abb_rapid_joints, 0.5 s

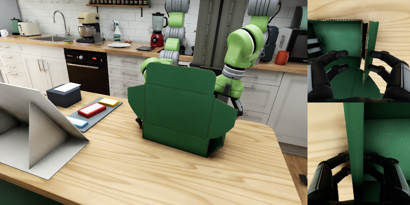R joints -10 7 33 63 134 128 53, 540 -118 862, 1 0 -100, -2 100 0, 4, tips 19 -11 130, 18 9 130, -18 9 130, -18 -11 130. L joints -5 -6 75 41 135 141 44, 535 122 988, 1 -15 -99, -2 99 -15, 45, tips 19 31 131, 18 -31 131, -18 -31 130, -18 31 131. Torso joints 770. Base. Camera 1143 163 1309, -82 -37 -44, -43 90 3
T_ROB_R: MoveAbsJ [-9.8,7.3,32.6,62.6,134.3,127.9,53.0], vmax, fine, tool0;
T_ROB_R: g_MoveTo 4.1;
T_ROB_R: Set_thumb [19.3,-10.6,129.6];
T_ROB_R: Set_index [18.4,9.4,130.5];
T_ROB_R: Set_middle [-18.4,9.4,130.1];
T_ROB_R: Set_ring [-18.4,-11.0,130.2];
T_ROB_L: MoveAbsJ [-4.8,-5.5,75.1,41.2,134.6,140.8,44.3], vmax, fine, tool0;
T_ROB_L: g_MoveTo 45.4;
T_ROB_L: Set_thumb [18.5,30.5,130.7];
T_ROB_L: Set_index [18.4,-30.9,130.6];
T_ROB_L: Set_middle [-18.4,-31.2,130.4];
T_ROB_L: Set_ring [-18.4,31.0,130.6];
Set_torso [769.6];
Set_base [0.0,0.0,0.0];

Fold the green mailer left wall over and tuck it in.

T_ROB_R: MoveAbsJ [-9.8,8.4,30.3,64.3,133.7,128.7,52.5], vmax, fine, tool0;
T_ROB_R: g_MoveTo 0.0;
T_ROB_R: Set_thumb [18.4,4.1,118.8];
T_ROB_R: Set_index [18.4,-15.2,111.4];
T_ROB_R: Set_middle [-18.4,-14.6,111.9];
T_ROB_R: Set_ring [-18.4,14.7,111.2];
T_ROB_L: MoveAbsJ [13.1,-4.1,77.7,33.6,139.5,141.5,27.4], vmax, fine, tool0;
T_ROB_L: Set_thumb [18.5,30.6,130.6];
T_ROB_L: Set_index [18.4,-30.8,130.7];
T_ROB_L: Set_middle [-18.4,-30.9,130.1];
T_ROB_L: Set_ring [-18.4,31.4,130.6];
Set_base [0.0,-0.2,0.0];
